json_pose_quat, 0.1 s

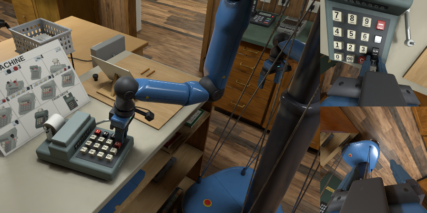R 209 -215 875, 0 0 -100, 0 -100 0, 94. L 136 585 915, 10 10 -99, 68 -73 0, 21. Base. Camera -570 818 1636, 69 -38 -62, -46 -89 3
{"right": {"position": [0.209, -0.215, 0.875], "rotation": [0.001, 1.000, 0.001, 0.000], "gripper": 0.094}, "left": {"position": [0.136, 0.585, 0.915], "rotation": [0.028, -0.929, -0.363, -0.067], "gripper": 0.021}, "base": [0.000, 0.000, 0.000]}

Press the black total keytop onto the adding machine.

{"right": {"position": [0.210, -0.214, 0.875]}, "left": {"rotation": [0.026, -0.929, -0.363, -0.067], "gripper": 0.033}}
